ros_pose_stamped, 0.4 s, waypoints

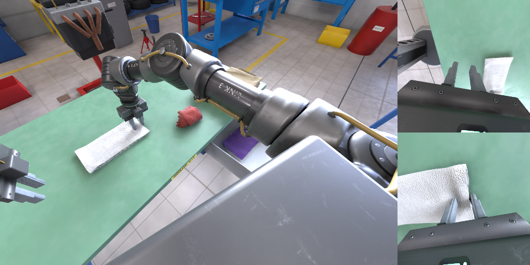R 638 -15 816, -3 11 -99, 32 -94 -11, 32. L 386 240 1001, 0 0 -100, 100 0 0, 28. Base. Head -30 54. Camera 113 -36 1364, 51 -29 -81, -50 -87 0
right_pose: {position: {x: 0.6381, y: -0.0153, z: 0.8160}, orientation: {x: -0.985, y: -0.164, z: 0.007, w: 0.055}}
right_gripper: {position: 0.0324}
left_pose: {position: {x: 0.3859, y: 0.2403, z: 1.0010}, orientation: {x: -0.708, y: -0.706, z: 0.000, w: 0.001}}
left_gripper: {position: 0.0279}
base: {forward: 0.0000, left: 0.0000, turn_left: 0.000}
head: {pan: -0.525, tilt: 0.942}

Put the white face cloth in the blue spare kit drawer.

right_pose: {position: {x: 0.6373, y: -0.0132, z: 0.8135}, orientation: {x: -0.984, y: -0.169, z: 0.009, w: 0.052}}
right_gripper: {position: 0.0229}
left_pose: {position: {x: 0.3865, y: 0.2401, z: 1.0009}, orientation: {x: -0.708, y: -0.706, z: -0.002, w: 0.000}}
base: {forward: 0.0001, left: 0.0000, turn_left: 0.001}
head: {pan: -0.520, tilt: 0.941}
